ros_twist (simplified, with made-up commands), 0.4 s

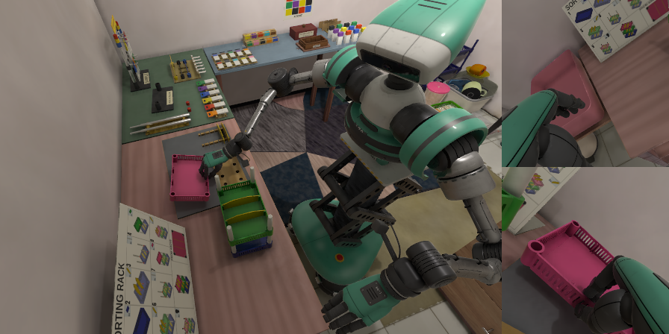R 640 -227 63, 43 -2 -90, 90 1 43, 0, tips 15 39 124, 17 52 126, 5 50 124, -10 42 56, -21 38 54. L 426 418 236, 0 -1 -100, -100 1 0, 96, tips 15 12 123, 21 -106 124, 4 -106 125, -13 -107 122, -28 -104 102. Base. Camera 668 486 907, -20 -62 -76, -94 35 -4

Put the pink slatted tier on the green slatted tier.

right_twist: {linear: {x: -0.002, y: -0.001, z: 0.014}, angular: {x: 0.00, y: 0.00, z: 0.00}}
right_gripper: {position: 0.000}
right_thumb: {thumb_x: 0.000, thumb_y: 0.000, thumb_z: 0.000}
right_index: {index_x: 0.000, index_y: 0.000, index_z: 0.000}
right_middle: {middle_x: 0.000, middle_y: 0.000, middle_z: 0.000}
right_ring: {ring_x: 0.000, ring_y: 0.000, ring_z: 0.000}
right_little: {little_x: 0.000, little_y: 0.000, little_z: 0.000}
left_twist: {linear: {x: 0.000, y: 0.000, z: 0.000}, angular: {x: 0.00, y: 0.00, z: 0.00}}
left_gripper: {position: 0.096}
left_thumb: {thumb_x: 0.000, thumb_y: 0.000, thumb_z: 0.000}
left_index: {index_x: 0.000, index_y: 0.000, index_z: 0.000}
left_middle: {middle_x: 0.000, middle_y: 0.000, middle_z: 0.000}
left_ring: {ring_x: 0.000, ring_y: 0.000, ring_z: 0.000}
left_little: {little_x: 0.000, little_y: 0.000, little_z: 0.000}
cmd_vel: {linear: {x: 0.000, y: 0.000}, angular: {z: 0.000}}
